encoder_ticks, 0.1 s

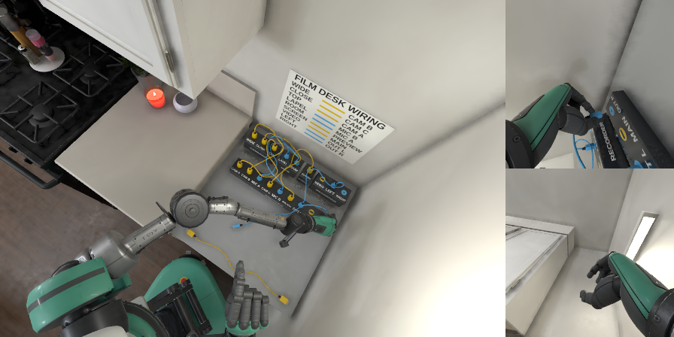R joints 23 0 -31 137 42 -10 -13, 358 57 512, 54 80 27, -12 -24 96, 16, tips 15 25 124, 15 69 125, 7 43 74, -10 40 67, -21 39 60. L joints 95 13 -119 57 41 -18 15, 743 40 80, 69 28 -66, -42 90 -6, 1, tips 16 -35 125, 17 -57 126, 6 -46 62, -10 -43 56, -22 -42 50. Torso joints 290. Base. Camera 346 77 1028, 25 27 -93, 86 -51 8
2313,2050,1697,3611,2522,1936,1906,16,15,25,124,15,69,125,7,43,74,-10,40,67,-21,39,60,3131,2193,689,2696,2520,1847,2224,1,16,-35,125,17,-57,126,6,-46,62,-10,-43,56,-22,-42,50,290,0,0,2048

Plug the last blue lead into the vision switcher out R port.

2314,2051,1697,3611,2523,1936,1906,16,15,25,125,15,69,125,7,43,74,-10,40,67,-21,39,59,3127,2192,694,2698,2506,1839,2228,0,16,-50,119,19,-40,120,6,-46,62,-10,-43,56,-22,-42,50,290,0,0,2048
